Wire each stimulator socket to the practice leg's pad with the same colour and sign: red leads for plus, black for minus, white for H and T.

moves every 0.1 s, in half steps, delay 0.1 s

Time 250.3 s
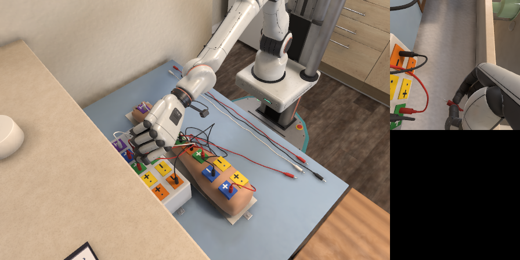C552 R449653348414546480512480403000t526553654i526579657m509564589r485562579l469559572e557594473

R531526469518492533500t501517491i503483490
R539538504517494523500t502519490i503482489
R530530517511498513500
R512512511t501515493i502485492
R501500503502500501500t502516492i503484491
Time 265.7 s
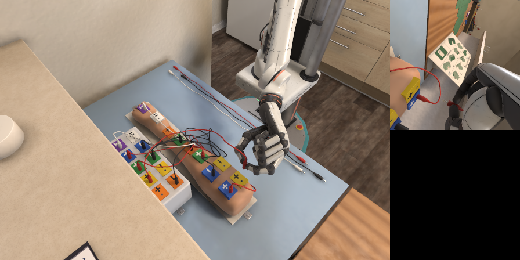C552 R528658341423526442560500420000t526553654i526579657m509564588r486562579l469560572e579584490

R499582502490500494500t501509496i502491495m500500501
R499564502t501511495i502489494r500500501
R501536503t502513494i503488493
R501520503t502515493i503486492
R501512503t502516492i503485491r500500499
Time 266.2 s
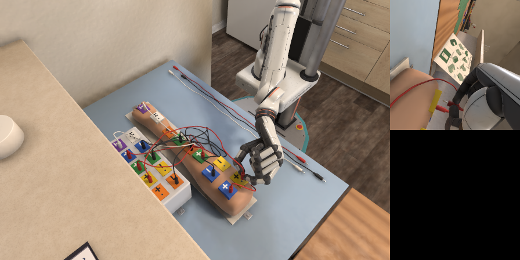C552 R528673340423525441560493420000t526553654i526578656m509564589r486562580l469560572e576587480

R499510502t501511495i501489494m500500499
R499506502t501507497i500493496l500500499
hold
Rl501500500
Rm500500501
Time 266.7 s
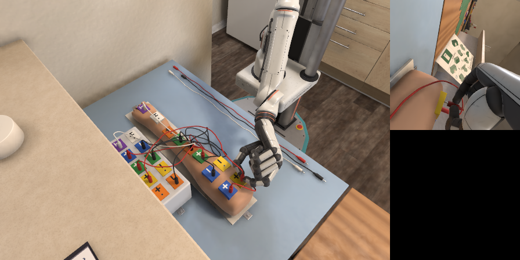C552 R528676340423525441560493420000t525553654i526578656m509564588r486561579l468560571e576588478

Rt502508496
R501502503t503510495i502491495
R501506503t502510495
R499510502t502513494i502488494
R499512502t503515493i502486492
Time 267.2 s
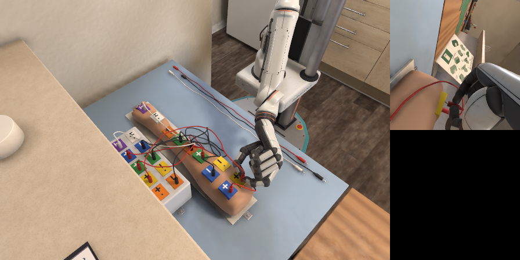C552 R528676340423525441560493420000t525553654i526578656m509564589r486561579l469560572e576588478

R499510502t504518492i503484491
R501512503t505520490i504482489
R500514504t505522488i505480487
R500518504t505524487i505478486
R499516502
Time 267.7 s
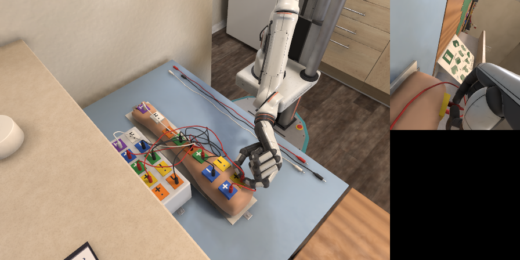C552 R528678340423525441560493420000t524553654i526578656m509564589r486561579l469560572e575588477

R501518503
R501520503
hold
Rt505523487
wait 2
R499512502t504521489i504480488
R499506502t504519490i504482489
